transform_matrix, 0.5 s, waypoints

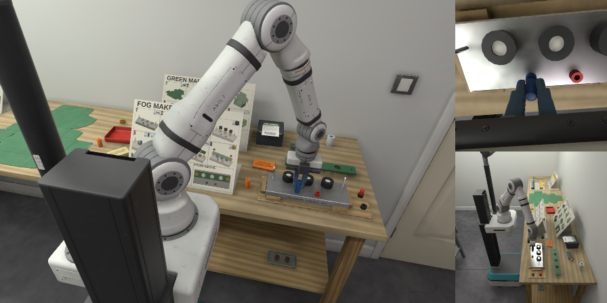R 365 -358 73, -1 0 -100, 1 -100 0, 15. Base. Camera -433 -248 734, 81 15 -57, 20 -98 3
matrix: 1.000 0.006 -0.008 0.365 0.006 -1.000 0.003 -0.358 -0.008 -0.003 -1.000 0.073; gripper: 0.015
base: 0.000 0.000 0.000

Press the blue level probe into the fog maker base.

matrix: 1.000 0.006 -0.008 0.365 0.006 -1.000 0.003 -0.358 -0.008 -0.003 -1.000 0.060; gripper: 0.000
